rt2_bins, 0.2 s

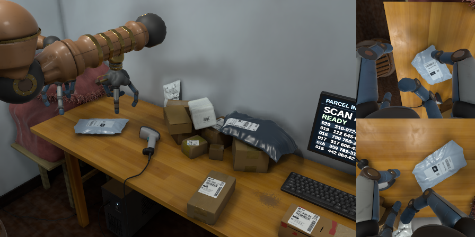R 682 79 171, -4 4 -100, 71 70 0, 174, tips 0 -67 179, -26 0 113, 0 126 170, -77 0 179. L 554 300 168, 3 -4 -100, 71 70 0, 174, tips 0 67 179, 90 0 179, 0 -126 170, 26 0 113. Camera -268 -990 875, 70 52 -49, 60 -80 0

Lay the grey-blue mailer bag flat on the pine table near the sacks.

1 128 128 128 128 128 128 29 128 128 128 128 128 128 128 128 128 128 128 128 128 128 128 128 128 128 28 128 128 128 128 128 128 128 128 128 128 128 128
